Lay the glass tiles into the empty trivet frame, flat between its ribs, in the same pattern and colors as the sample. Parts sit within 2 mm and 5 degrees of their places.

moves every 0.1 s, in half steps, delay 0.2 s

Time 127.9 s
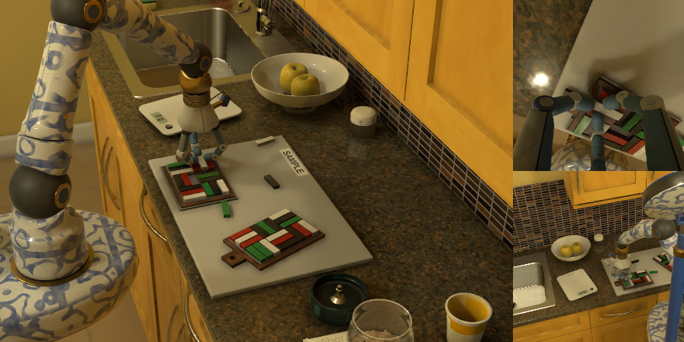C534 R465763656500600500535500406015t500485632i514508633m486507633e419652609

hold
hold
hold
hold
hold
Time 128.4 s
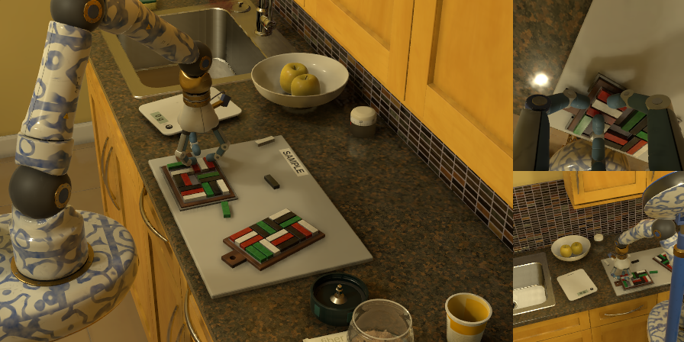C534 R465762656500600500535500406028t500478632i519511633m481511633e419652609

R498494499
R501486498
R516484493500498500500
R537486489500496500500
R566492479500496500500
R587494470500494500500
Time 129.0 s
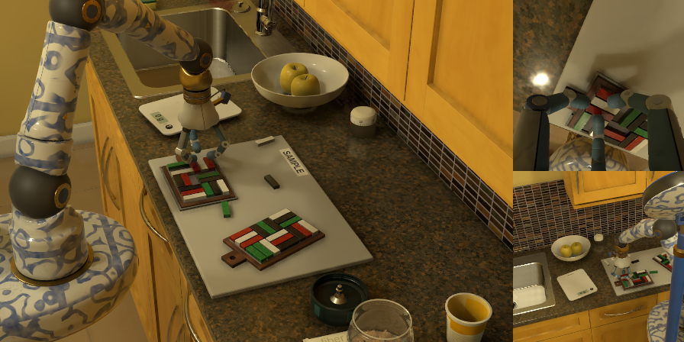C534 R467760656500600500535500406028t500478632i519511633m481511633e419652608

R597496466500492500500
R599500466500492500500
R598506467500492500500
R590510470498494499500
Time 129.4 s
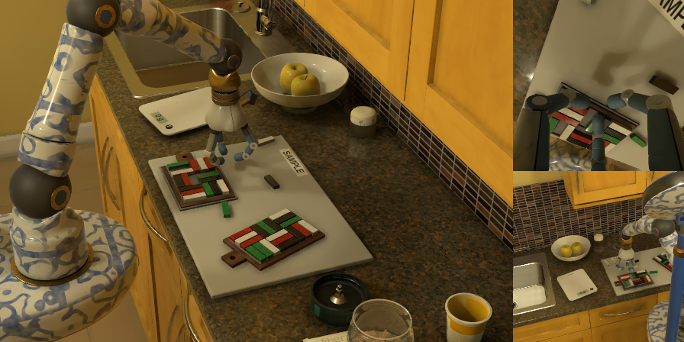C534 R484759650500600500540500408028t500478632i519511633m481511633e427655609

R564512478499494497500
R539512486501496498500
R517506494501498498500
hold
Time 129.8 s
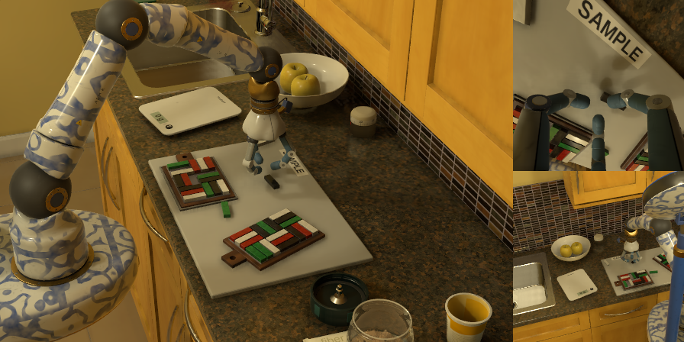C534 R503761644499600500545500410028t500478632i519511633m481511633e439662611

R500498500
hold
R500500500
hold
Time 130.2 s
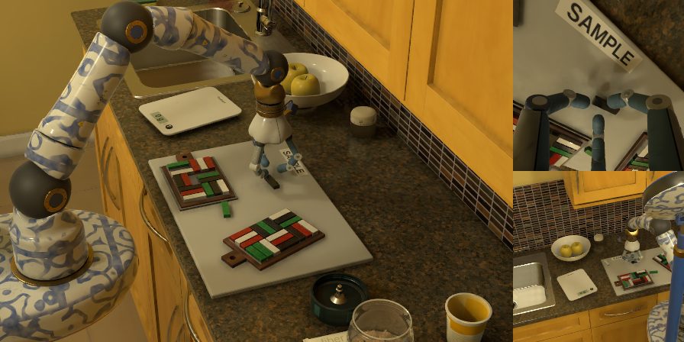C534 R505762643500600500545500411028t500478632i519511633m481511633e440663611

hold
R496508495
R494518490
R497520494
R499514497
R500508500
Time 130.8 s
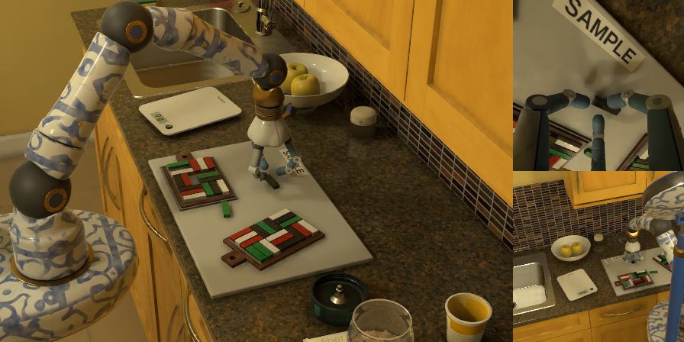C534 R505764642500600500545500411028t500478632i519511633m481511633e440663611

hold
R500500500
hold
Rt500503501i497498500m502499500
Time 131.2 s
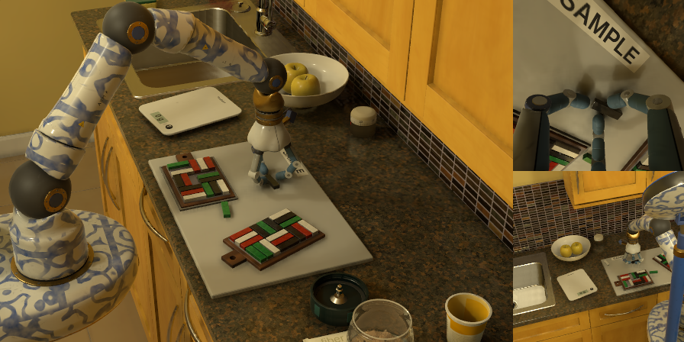C534 R504766642500600500545500411028t500478632i519511633m481511633e441663611

Rt500505501i495497500m504498500
Rt500505500
Rt500505500i495497500m504497500
Rt500504500i495497500m504497500
Rt500504500i495497500m504497500
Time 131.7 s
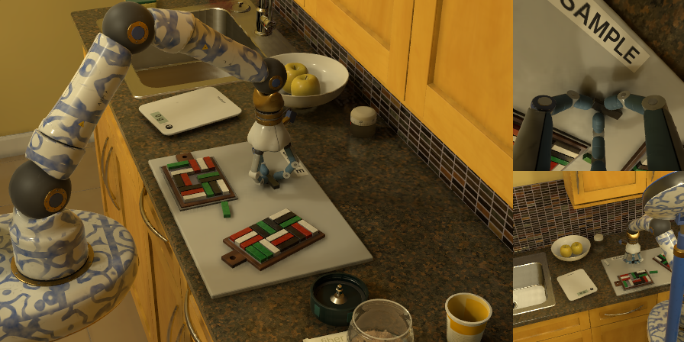C534 R504766642500600500545500411019t500483633i515509633m485509633e441663611

Rt500500499i498499498m501500499
Ri497499497m503500498
hold
R500494500
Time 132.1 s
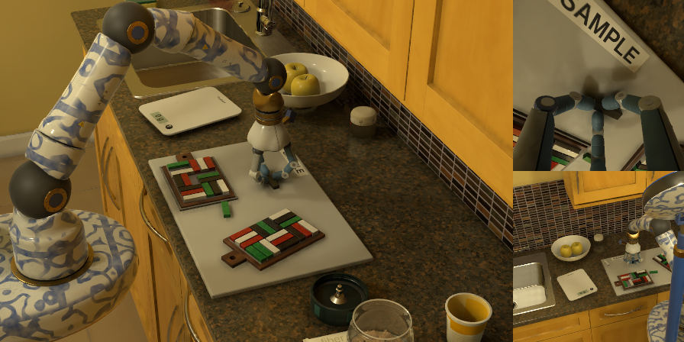C534 R504766642500600500545500411015t500485633i513507634m485507634e441663611

R498486499500498500500
R494476499500490500500m503499498
R487470499500480500500
R477470500500472500500
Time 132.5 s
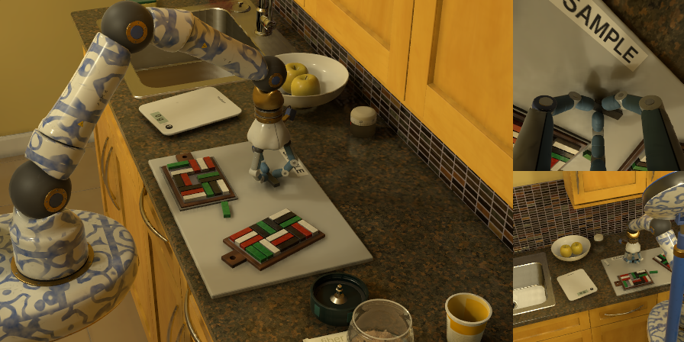C534 R504764642500600500547500412015t500485632i513507633m485507633e440663611

R468476502500466500500
R464486502499464502500
R464494502499464502500
R464498502500462500500
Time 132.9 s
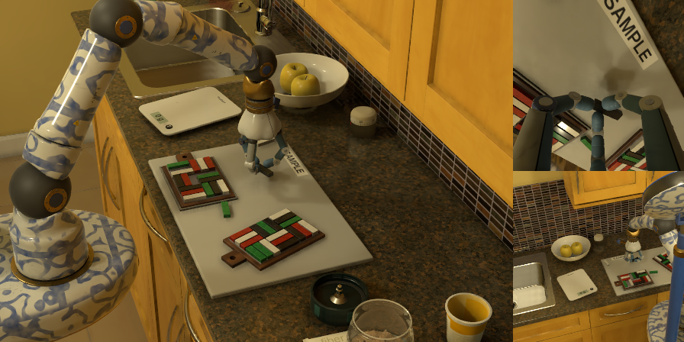C534 R499758642501600500565500424015t500485632i513507633m485507633e436658607

R464500502500462500500
R464500502499464502500
R464500502499464502500
R464498502500464500500
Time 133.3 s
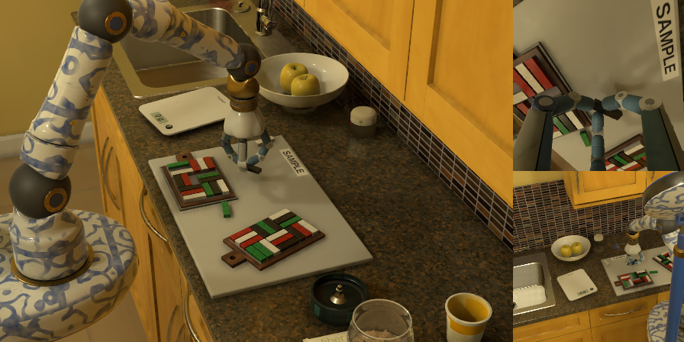C534 R491758643501600500584499446015t500485632i513507633m485507633e432655604

R462498501500462500500
R464500502501462503500
R465500500499464502500
R464500502500464500500
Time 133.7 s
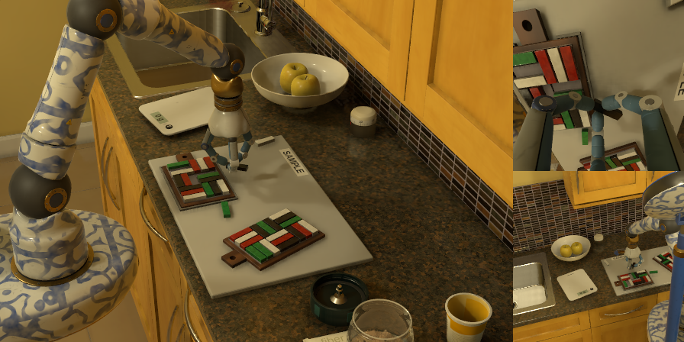C534 R482758643501600500596499472015t500485632i513507633m485507633e428652601

R464500502500464500500
R464500502499464502500
R465500500499464502500
R465502500501464503500
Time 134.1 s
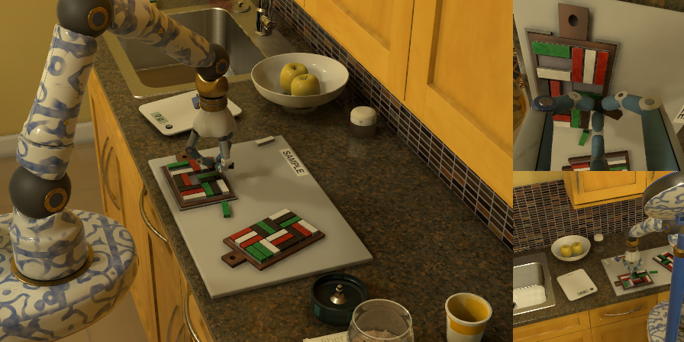C534 R475758643501600500600499499015t500485632i513507633m485507633e424650599

R467506501501464503500
R476506502500470500500
R486506501500478500500
R493504500500488500500
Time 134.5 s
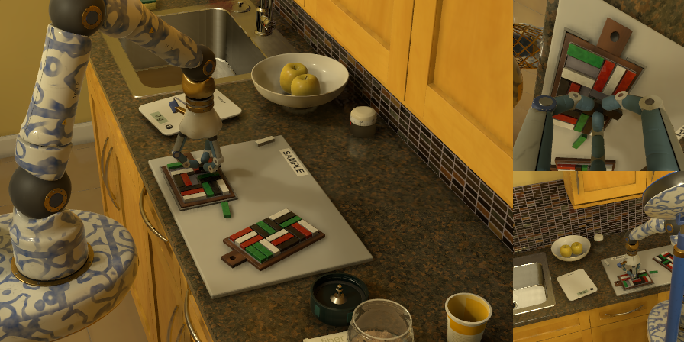C534 R467759643500600500596500526015t500485632i513507633m485507633e422648597

hold
hold
hold
hold
hold
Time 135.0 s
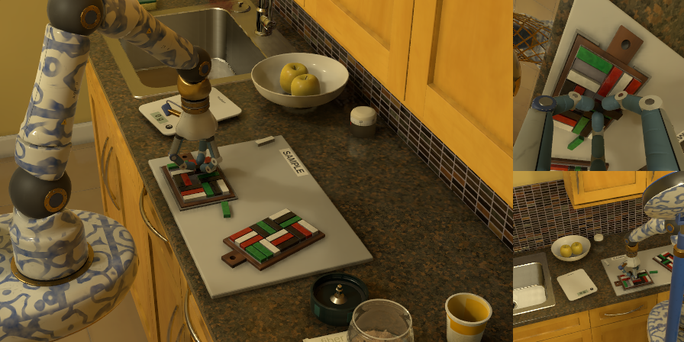C534 R466760643500600500594500534015t500485632i513507633m485507633e421648596

hold
R502508501
R502514501
R500514500
R500510500
hold
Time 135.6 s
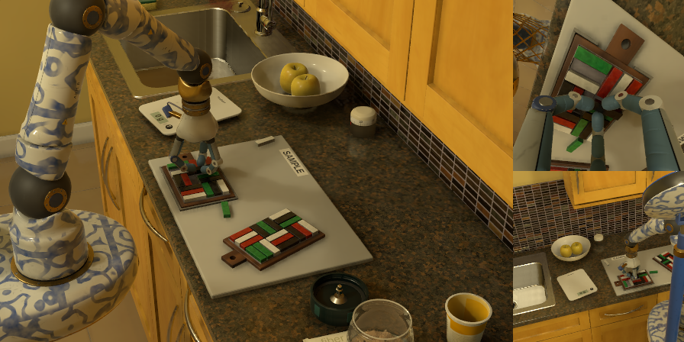C534 R466761644500600500594500533015t500485632i513507633m485507633e422649597

hold
hold
Ri498500499
Rt500499500i500501499m501501499
Rt500496500i503503499m498503499
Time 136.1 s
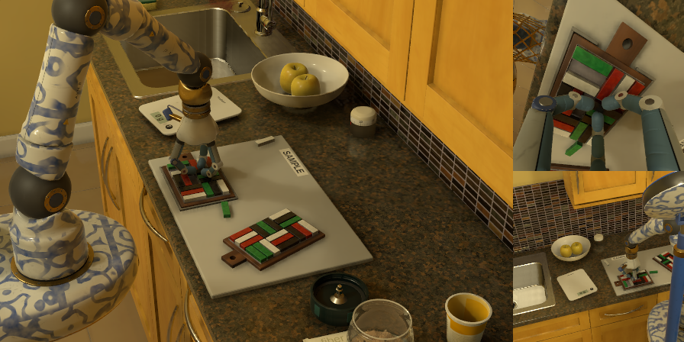C534 R466763644500600500594500533015t500485632i513507633m485507633e422649598

Rt500494501i505504500m496504500
Ri505504500m495503500
Rt500497500
Ri502501500
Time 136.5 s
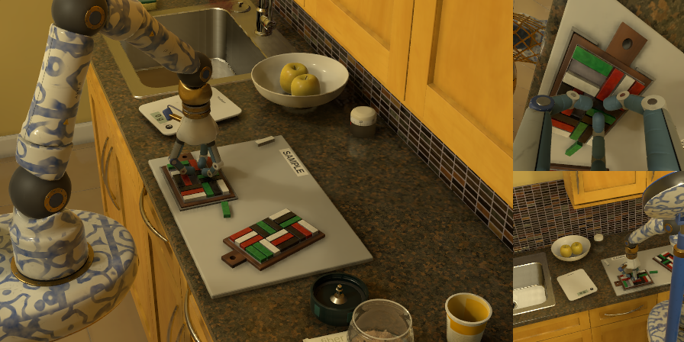C534 R466763644500600500594500533020t500481632i515509632m484509632e422649598

hold
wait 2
R500494500
R502486501
R509484512500498500500
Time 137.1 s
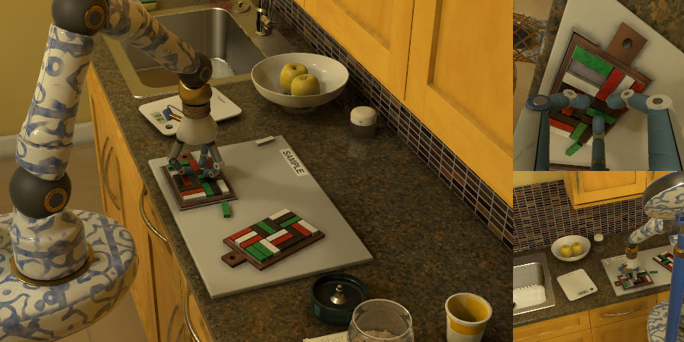C534 R466762644500600500594500533028t500478632i519511632m481511632e422649598

R521486527500494500500
R540492547500490500500
R556494563500488500500
R562498572500488500500
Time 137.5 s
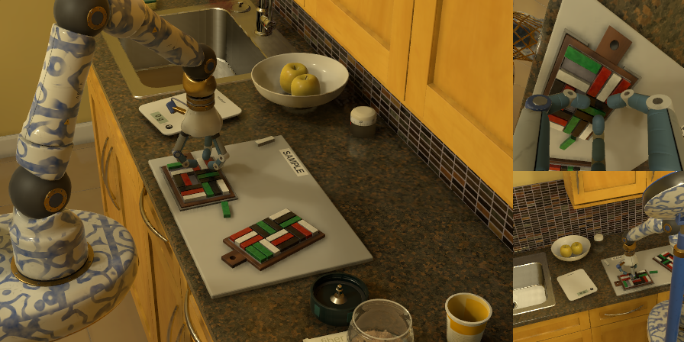C534 R469759648500600500593500536028t500478632i519511632m481511632e423649598

R562500572500488500500
R562500572501488498500
R562500572501488498500
R560506571503488499500
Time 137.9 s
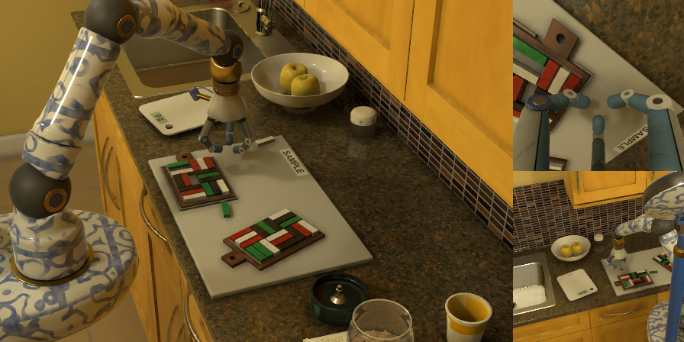C534 R483759663499600499589501545028t500478632i519511632m481511632e434658609

R556512566503490499500
R541512548501492498500
R524510530501492498500
R511506513
